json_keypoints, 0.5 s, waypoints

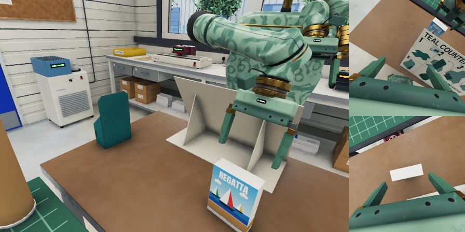R 632 -119 196, 30 -16 -94, -49 -87 -1, 110. L 351 51 306, 53 -1 -85, -2 -100 1, 110. Base. Camera 1000 -185 429, -87 -24 -43, -28 96 3
{"right": {"points": [595.8, -100.2, 309.1, 663.4, -62.7, 196.7, 600.1, -176.0, 195.8]}, "left": {"points": [286.9, 53.1, 407.5, 349.6, -13.7, 306.3, 351.7, 116.3, 305.4]}, "base": [0.0, 0.0, 0.000]}

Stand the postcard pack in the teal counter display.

{"right": {"points": [612.6, -110.2, 253.2, 680.3, -72.2, 141.0, 617.9, -186.0, 139.9]}, "left": {"points": [287.4, 52.9, 407.3, 350.1, -13.8, 306.0, 352.2, 116.2, 305.1]}, "base": [0.0, 0.1, 0.000]}
